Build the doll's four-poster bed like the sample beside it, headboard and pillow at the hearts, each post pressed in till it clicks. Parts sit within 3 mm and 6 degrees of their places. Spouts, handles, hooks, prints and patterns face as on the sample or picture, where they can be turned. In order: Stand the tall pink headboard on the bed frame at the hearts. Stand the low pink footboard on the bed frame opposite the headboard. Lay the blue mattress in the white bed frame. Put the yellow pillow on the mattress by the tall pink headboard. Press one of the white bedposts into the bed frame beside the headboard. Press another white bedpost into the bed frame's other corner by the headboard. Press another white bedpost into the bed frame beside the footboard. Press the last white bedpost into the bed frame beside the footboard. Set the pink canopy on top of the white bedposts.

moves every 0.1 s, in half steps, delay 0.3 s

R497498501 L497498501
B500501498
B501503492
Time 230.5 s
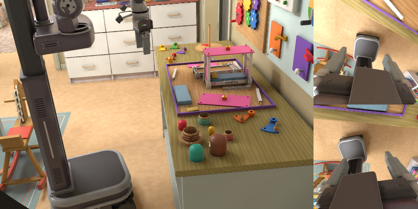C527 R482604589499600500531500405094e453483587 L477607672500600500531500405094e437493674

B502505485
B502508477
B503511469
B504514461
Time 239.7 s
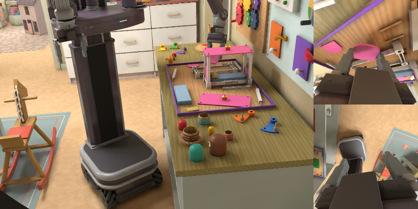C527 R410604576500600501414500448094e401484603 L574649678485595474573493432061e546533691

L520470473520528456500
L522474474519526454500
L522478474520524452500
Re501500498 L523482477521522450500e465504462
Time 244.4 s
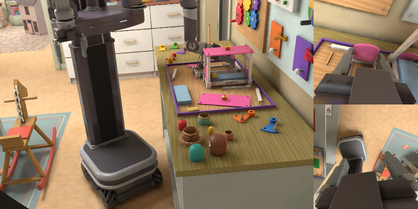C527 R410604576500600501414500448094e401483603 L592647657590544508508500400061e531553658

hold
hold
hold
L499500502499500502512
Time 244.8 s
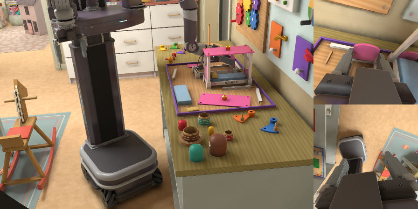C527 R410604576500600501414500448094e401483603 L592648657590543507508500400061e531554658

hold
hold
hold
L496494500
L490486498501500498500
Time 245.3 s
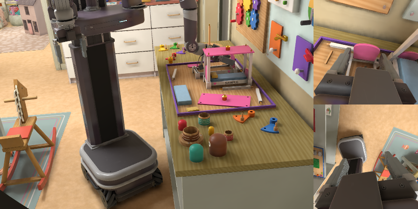C527 R410604576500600501414500448094e401483603 L592648657589544507508500400073e531554658

L484476498
L476466502504502501500
L468466507511506506500
L462476516519512513500
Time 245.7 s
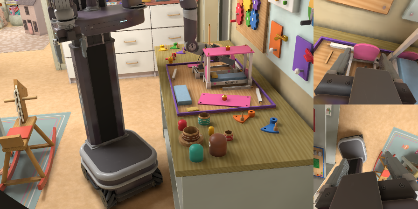C527 R410604576500600501414500448094e401483603 L591646657590544507508500400073e530552657

L458488523527518519500
L457498531534524523500
L453504534539528527500
L451506535540532532500
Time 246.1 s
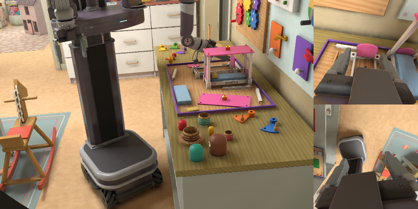C527 R410604576500600501414500448094e401483603 L584641659587549506501510401073e529542658

L451504535538534531500
L452506533535534532500
L452508533533536533500
L453512534528538534500
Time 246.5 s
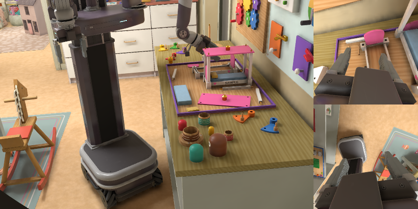C527 R410604576500600501414500448094e401483603 L574641666577564504476535410073e530534664

L458514534526538533500
L458516534526538535500
L458518534523540536500
L459520532518542537500
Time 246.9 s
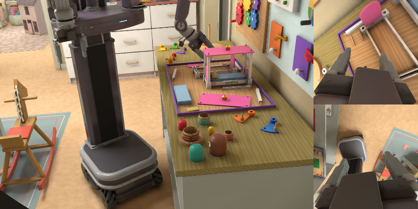C527 R410604576500600501414500448094e401484603 L564644673561579502443545431073e532528672

L461520530517542536500
L460520532514542537500
L461520530510542538500
L462522529508542537500
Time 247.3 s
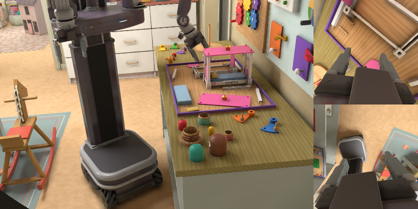C527 R410604576500600501414500448094e401483603 L557647679542591501419538456073e534525679

L467524526505538534500
L472530519503530527500
L480532514501522520500
L489528507500512511500
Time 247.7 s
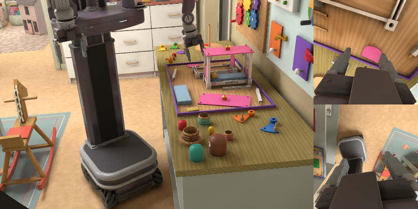C527 R410604576500600501414500448094e401483603 L548653686512599500401512491073e538527688

L495518502500504504500
L498508499
hold
hold
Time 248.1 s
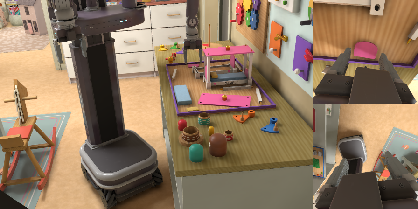C527 R410604576500600501414500448094e401483603 L545659689500600500400500505073e540532689

L498504499
L498510499
L497512501
L499510502500500500483
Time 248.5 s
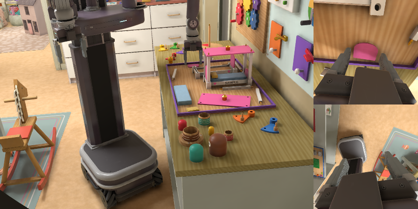C527 R410604576500600501414500448094e401483603 L545660688500600500400500505073e541533689

L500506500
hold
hold
hold
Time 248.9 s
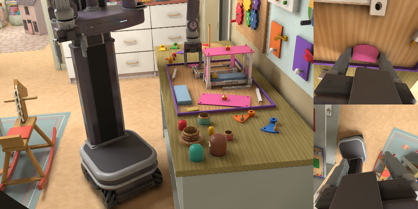C527 R410604576500600501414500448094e401483603 L545663688499600500400499505062e541535689

L500498500
L498492499499502497500
L498490495499510497500
L499490491500520500500
L499494485500534500500
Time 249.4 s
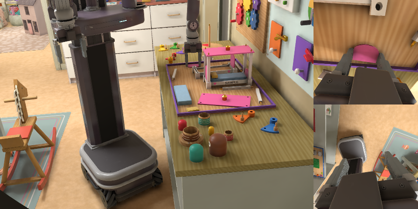C527 R410604576500600501414500448094e401484603 L545663688500600500400500505061e541535689

L499496478500542500500
L500498477500546500500
L502498477500544500500
L500500483500536500500e502500484
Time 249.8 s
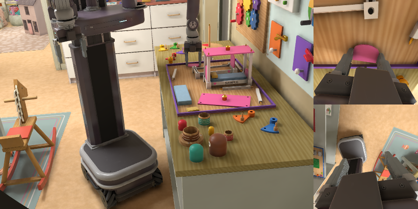C527 R410604576500600501414500448094e401483603 L545661686500600500402500520061e541534687

L498502489500526500500e502504488
L498506495e505508493
L498508499500504500513
L500506500
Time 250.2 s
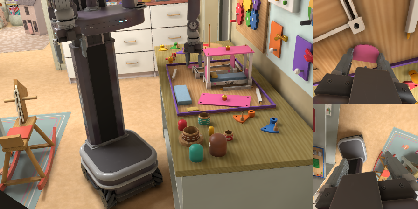C527 R410604576500600501414500448094e401483603 L545661681500600500414500551061e540534682

hold
hold
L497498501501500498500
L498496499504500495500e493498489
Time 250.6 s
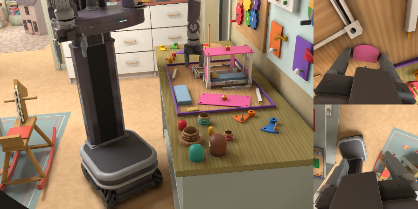C527 R410604576500600501414500448094e401483603 L546663681499600500416500554074e541536682

Re499502502 L498496499509500493500e501498479
L498494499517500489500
L497492501527500484500
L497492501535500481500
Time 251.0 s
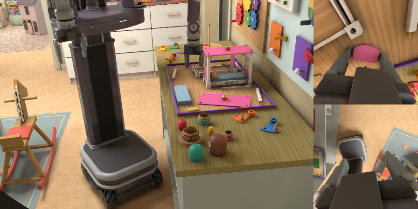C527 R410604576500600501414500448094e401484603 L546663681502600502416501554074e540535680

L497492501538500478500
L496492500539500476500
L496492500539500476500
L497494501539500476500
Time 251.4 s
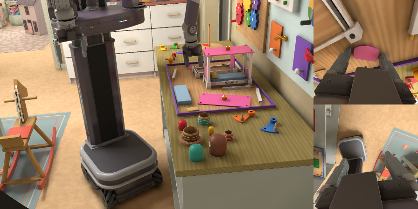C527 R410604576500600501414500448094e401484603 L546662681512598518416500554074e542536670

L499496502537500475500
L497498501533500480500
L498498499525500484500
L497498501517500489500
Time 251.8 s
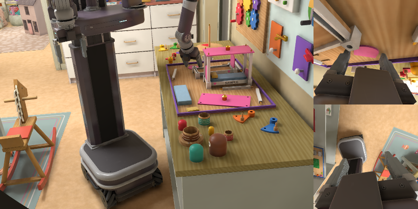C527 R410604576500600501414500448094e401483603 L545660681530583547416500554074e534545647

hold
hold
hold
hold
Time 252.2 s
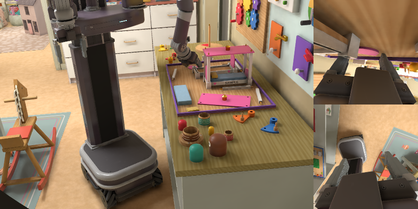C527 R410604576500600501414500448094e401483603 L545660681539570560416500554074e530551640

hold
L499500502
hold
hold
L499498502
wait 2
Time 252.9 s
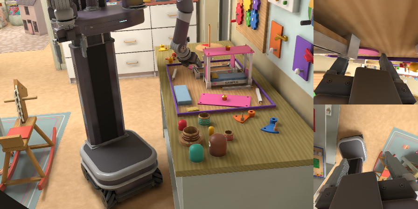C527 R410604576500600501414500448094e401483603 L545660681539571559416500554074e530551641

L497500501
L497502501498498499482
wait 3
L499498502
L499490502
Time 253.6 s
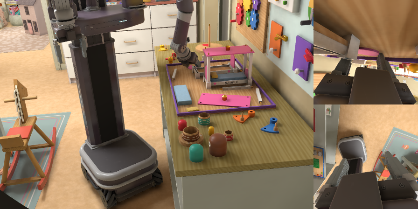C527 R410604576500600501414500448094e401483603 L545661681538571559416501554061e530551641

L499482502
L498474499497496497500
L495470496494490493500
L491474490487482489500
L489480483478474484500
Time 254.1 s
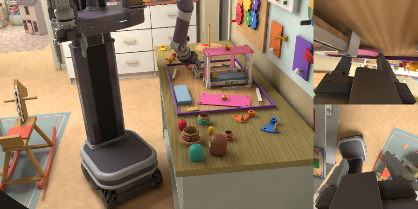C527 R410604576500600501414500448094e401483603 L545658681538571559416501554061e530548641

L486482480473466480500
L487480478470460478500
L491480479470458476500
L494478481470458476500
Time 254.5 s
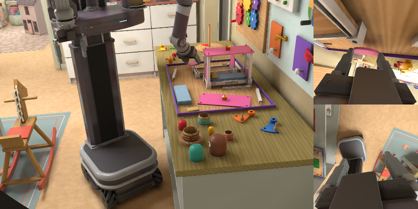C527 R410604576500600501414500448094e401483603 L543654678536575556409515539061e528541641

L499478480468458476500
L501478481468458476500
L500478483469458474500
L500478483469460474500
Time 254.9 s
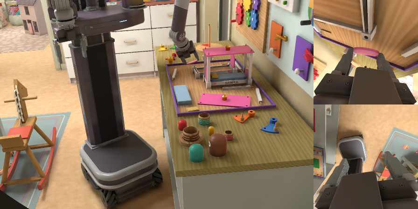C527 R410604576500600501414500448094e401483603 L542649673534580549407537504061e526532642

L500480483469460474500
L501480481470460472500
L501484479468462471500
L502488477466462470500
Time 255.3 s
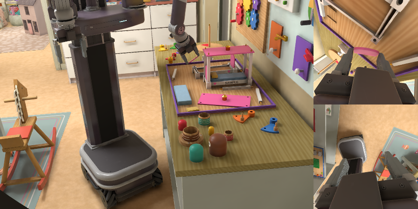C527 R410604576500600501414500448094e401483603 L542645669536584540420550467061e523526645

Re501500498 L502492477465464472500e469494510
L501494475465464472500
L500498477464466472500
L500502477462466471500
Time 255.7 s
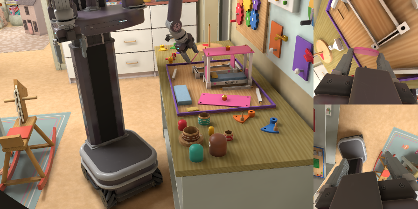C527 R410604576500600501414500448094e401483603 L542642665544585531445552435061e518524646

L500506477462468471500
L499506478461468473500
L499508478458470474500
L499510480458472474500
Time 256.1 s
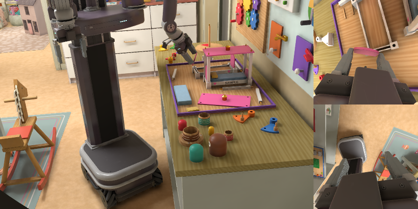C527 R410604576500600501414500448094e401483603 L543642659554581520474539412061e511526646

L499512485463476478500
L499514487470482483500
L500516494479488488500
L498516499488494493500
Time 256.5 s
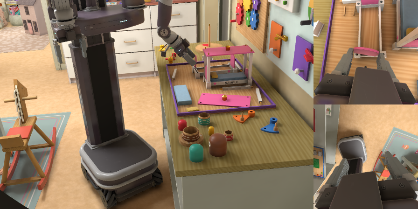C527 R410604576500600501414500448094e401483603 L543645655566575510500513401061e506533646

L499510502
hold
hold
hold
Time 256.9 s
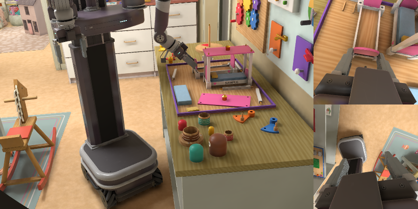C527 R410604576500600501414500448094e401483603 L543648653570571506508500400061e505538646

hold
L499502502
L499506502
L499508502501498498500
L499508502
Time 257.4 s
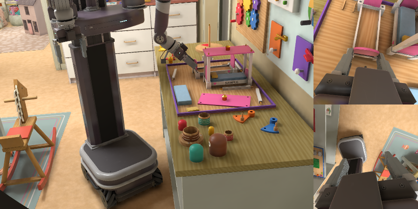C527 R410604576500600501414500448094e401483603 L543648653570571506508500400061e505538646

L499508502500500500500
L499508502
L499510504
L499508502
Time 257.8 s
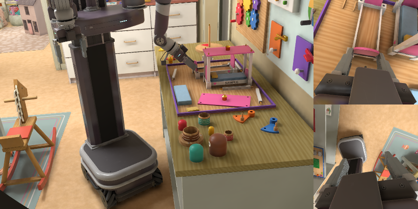C527 R410604576500600501414500448094e401483603 L543651653571570506509500400061e505541645

L499508502
L499508502
L499508502
L500504500
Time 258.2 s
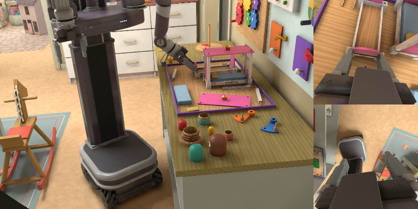C527 R410604576500600501414500448094e401483603 L543653653571571506509500400061e506543645

L499498502
hold
hold
hold
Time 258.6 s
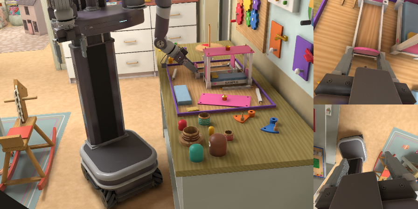C527 R410604576500600501414500448094e401483603 L543654653571570506509500400061e506544645

hold
hold
L498498499500500500512
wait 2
L497492503
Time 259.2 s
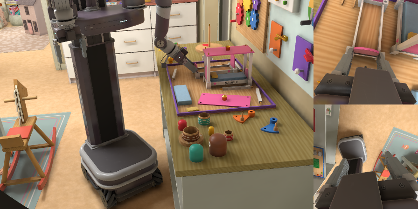C527 R410604576500600501414500448094e401483603 L543654654571571506509500400064e506544645

L493484502
L489476496
L485470488500502500500
L484472469502512501500
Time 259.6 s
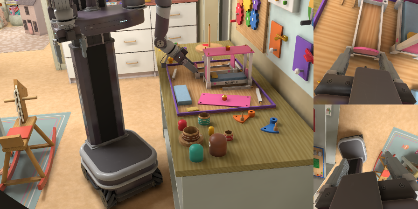C527 R410604576500600501414500448094e401483603 L542653653570571506509500400073e505542645

L483480449503522503500
L482488432507534505500
L482492421509546505500
L482494417512554507500
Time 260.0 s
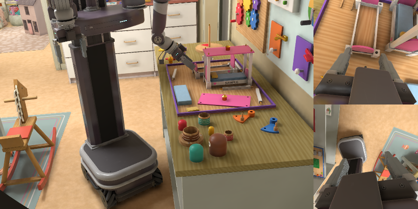C527 R410604576500600501414500448094e401483603 L540648650570571504505501400073e502538643

L482496415514558507500
L480500420518558509500
L479500424520556509500
L480502427521554512500
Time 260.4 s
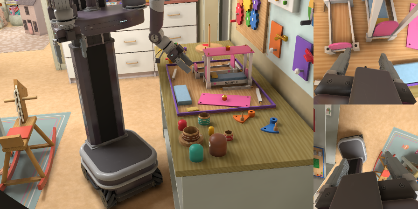C527 R410604576500600501414500448094e401483603 L535646632565574485469509405073e498533639

L481504431522554515500
L480504437525554520500
L482504440524552522500
L481504442523550523500
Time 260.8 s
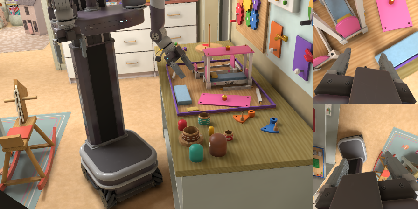C527 R410604576500600501414500448094e401483603 L530647615551582474434518428073e498530636

L480506446523550525500
L481506448520548527500
L482508451518544528500
L485514458513536522500
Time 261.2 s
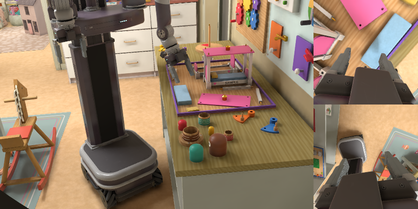C527 R410604576500600501414500448094e401483603 L526648603528593475409516461073e502527633

L490520469507524515500
L494522481503514510500
L498520495
L500514500499502502500
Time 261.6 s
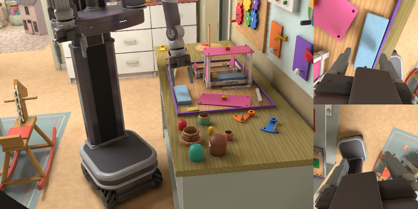C527 R410604576500600501414500448094e401483603 L522651593505598482401504490073e506531628

L499506502
hold
L499498502500500500500
hold
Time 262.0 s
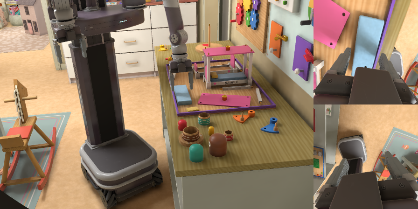C527 R410604576500600501414500448094e401483603 L521655591501598483400500495073e506535628

hold
L499508502
L499516502
L499520502
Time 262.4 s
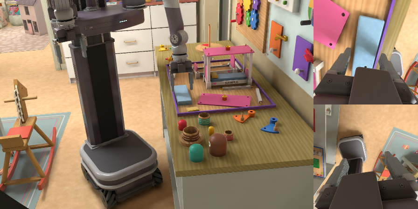C527 R410604576500600501414500448094e401483603 L521655591501599483400500495073e506535628

L499518502500500500485
L499510502
hold
hold
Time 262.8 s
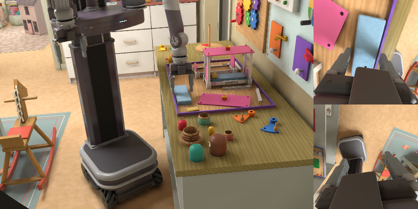C527 R410604576500600501414500448094e401483603 L521659591501599483400500495071e507539628

hold
L499492502
L499482504
L498460510500498500500
L498442518500494500500
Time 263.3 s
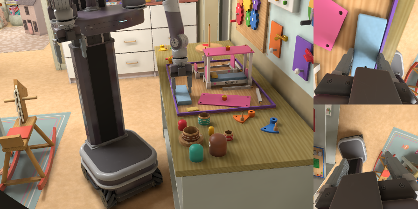C527 R410604576500600501414500448094e401483603 L521659591501599483400500495060e507539628

L495422530500484500500
L495410543500474500500
L495404549499464497500
L496406552501456498500
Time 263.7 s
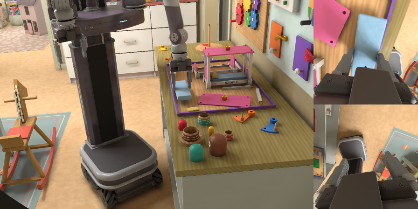C527 R410604576500600501414500448094e401483603 L521650594501599483400500491060e505527631

L499406555500454500500
Re499500502 L506410560499452502500e496406533
Re499502504 L513418569499452502500e496418545
L521426576500452500500
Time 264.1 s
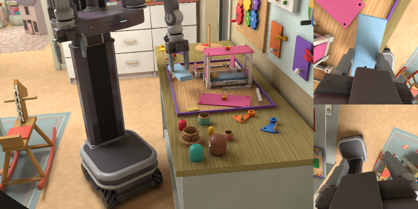C527 R410604576500600501414500448094e401483603 L520630603507598483406501465060e503506637

L532436582500452500500
L542444588500452500500
L550460591500452500500
L558474592501452503500
